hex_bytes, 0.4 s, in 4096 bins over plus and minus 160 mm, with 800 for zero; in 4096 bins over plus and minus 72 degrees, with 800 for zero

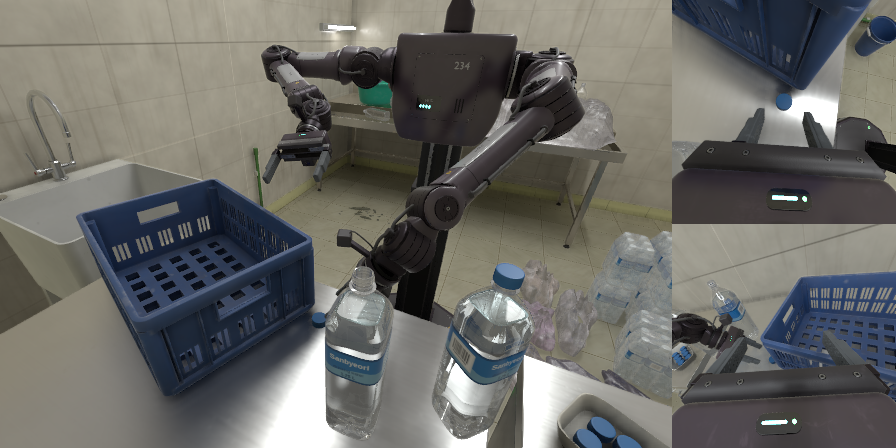R -90 262 655, -23 40 -89, -93 18 32, 110. L 10 464 484, -54 81 21, 33 -3 94, 55. Camera 533, 1 50 87, 100 -1 0

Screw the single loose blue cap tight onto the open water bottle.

7C381F84D7F284F70A0007F67EF8397FD80B8337FD
